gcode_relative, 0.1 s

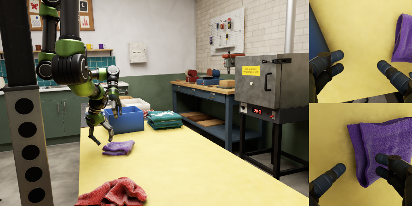R 206 -31 857, 27 -18 -95, 78 -53 32, 46, tips 0 -32 145, 12 31 147, -12 31 147. L 328 86 952, 10 -3 -99, -55 -84 -3, 52, tips 0 35 146, 12 -34 147, -12 -34 147. Base. Camera -122 -1122 1227, 49 85 -17, 86 -51 -4

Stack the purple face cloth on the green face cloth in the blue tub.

T1 G91 G1 X1.4 Y-3.4 Z8.6 A0.8 B1.1 C0.3 S46.4
T2 G91 G1 X0.0 Y0.0 Z0.0 A0.0 B0.0 C0.0 S52.8
